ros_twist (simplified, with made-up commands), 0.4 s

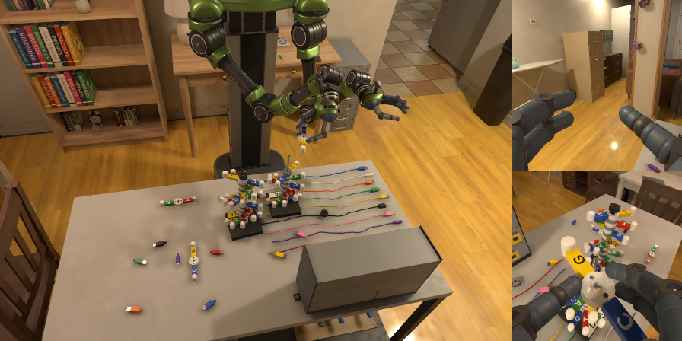R 620 59 1086, 45 -74 -50, -76 -62 21, 26, tips 0 -23 145, 12 17 146, -12 23 147. L 571 438 1099, 81 58 -2, 58 -81 -14, 43, tips 0 31 145, 12 -30 146, -12 -30 146. Base. Camera 1475 -298 1837, -68 15 -72, 19 98 2

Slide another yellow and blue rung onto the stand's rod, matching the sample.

right_twist: {linear: {x: 0.053, y: -0.080, z: -0.032}, angular: {x: 0.00, y: 0.00, z: 0.14}}
right_gripper: {position: 0.011}
right_thumb: {thumb_x: 0.000, thumb_y: 0.000, thumb_z: 0.000}
right_index: {index_x: 0.000, index_y: 0.000, index_z: 0.000}
right_middle: {middle_x: 0.000, middle_y: 0.000, middle_z: 0.000}
left_twist: {linear: {x: 0.000, y: 0.000, z: 0.000}, angular: {x: 0.00, y: 0.00, z: 0.00}}
left_gripper: {position: 0.044}
left_thumb: {thumb_x: 0.000, thumb_y: 0.000, thumb_z: 0.000}
left_index: {index_x: 0.000, index_y: 0.000, index_z: 0.000}
left_middle: {middle_x: 0.000, middle_y: 0.000, middle_z: 0.000}
cmd_vel: {linear: {x: 0.000, y: 0.001}, angular: {z: 0.000}}
